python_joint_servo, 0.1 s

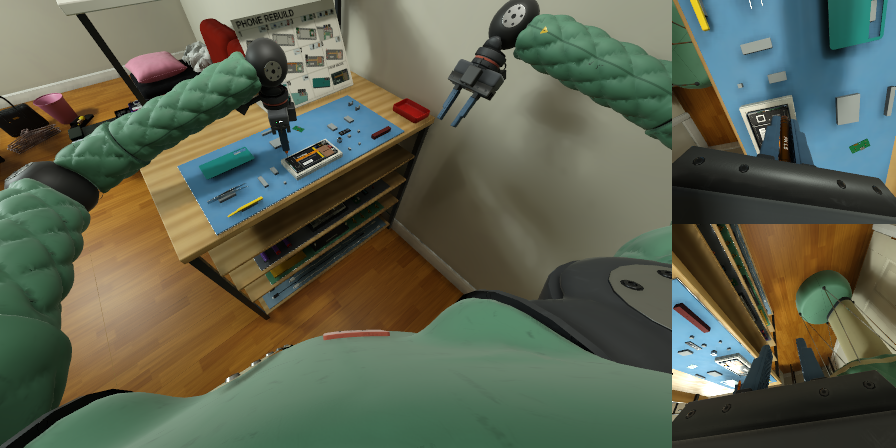R joints 62 78 -54 111 -63 95 -80, 614 -455 157, -20 46 -86, -91 -41 0, 34. L joints 72 27 -70 107 77 -105 165, 711 -9 84, 0 0 -100, 100 -2 0, 12. Torso joints 579. Base. Camera 130 -21 506, 54 -13 -83, -24 -97 0
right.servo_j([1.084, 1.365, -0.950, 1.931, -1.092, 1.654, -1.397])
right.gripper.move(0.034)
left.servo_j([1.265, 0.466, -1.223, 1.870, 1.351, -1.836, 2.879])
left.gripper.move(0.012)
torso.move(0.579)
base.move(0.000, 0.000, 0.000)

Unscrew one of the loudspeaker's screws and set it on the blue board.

right.servo_j([1.085, 1.364, -0.950, 1.931, -1.092, 1.654, -1.397])
left.servo_j([1.275, 0.469, -1.241, 1.867, 1.359, -1.821, 2.942])
left.gripper.move(0.000)
